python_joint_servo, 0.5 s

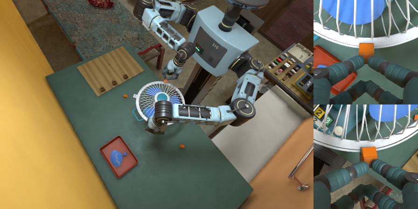R joints 107 21 -97 124 98 -92 151, 324 -44 242, 12 -17 -98, 64 -74 21, 2, tips 18 -3 126, 19 14 132, -19 4 130, -19 -5 130. L joints 96 29 -93 69 95 -89 -10, 584 167 238, 3 -3 -100, -65 76 -4, 2, tips 18 10 129, 19 -9 129, -19 -5 128, -19 5 128. Torso joints 716. Base. Camera 776 299 971, -34 -28 -89, -79 60 11
right.servo_j([1.870, 0.368, -1.685, 2.169, 1.710, -1.606, 2.638])
right.gripper.move(0.002)
right.move_thumb(0.018, -0.003, 0.126)
right.move_index(0.019, 0.014, 0.132)
right.move_middle(-0.019, 0.004, 0.130)
right.move_ring(-0.019, -0.005, 0.130)
left.servo_j([1.674, 0.507, -1.626, 1.198, 1.656, -1.554, -0.172])
left.gripper.move(0.002)
left.move_thumb(0.018, 0.010, 0.129)
left.move_index(0.019, -0.009, 0.129)
left.move_middle(-0.019, -0.005, 0.128)
left.move_ring(-0.019, 0.005, 0.128)
torso.move(0.716)
base.move(0.000, 0.000, 0.000)

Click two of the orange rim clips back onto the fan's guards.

right.servo_j([1.843, 0.364, -1.717, 2.166, 1.669, -1.583, 2.638])
right.gripper.move(0.000)
right.move_thumb(0.018, 0.017, 0.112)
right.move_index(0.019, -0.031, 0.095)
right.move_middle(-0.019, -0.035, 0.094)
right.move_ring(-0.019, 0.035, 0.094)
left.servo_j([1.652, 0.495, -1.629, 1.174, 1.646, -1.538, -0.183])
left.gripper.move(0.000)
left.move_thumb(0.018, -0.017, 0.112)
left.move_index(0.019, 0.030, 0.097)
left.move_middle(-0.019, 0.029, 0.098)
left.move_ring(-0.019, -0.030, 0.098)
